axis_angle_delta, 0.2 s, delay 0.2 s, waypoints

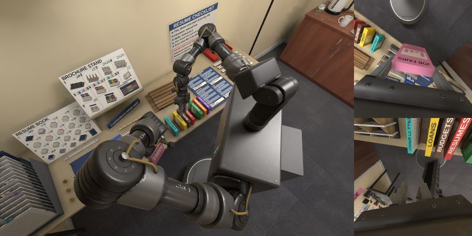R 358 -219 272, -20 47 -86, -35 -85 -39, 30. L 406 103 423, 8 -2 -100, 20 98 0, 94. Base. Camera 202 308 1184, 17 -45 -87, -95 -31 -3

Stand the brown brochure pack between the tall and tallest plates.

right position: 0.0 -0.1 0.0
left position: -0.1 0.0 0.1; rotation: 0.09 0.00 1.00 0.5; gripper: 8.5
base: 0.0 0.0 -11.0
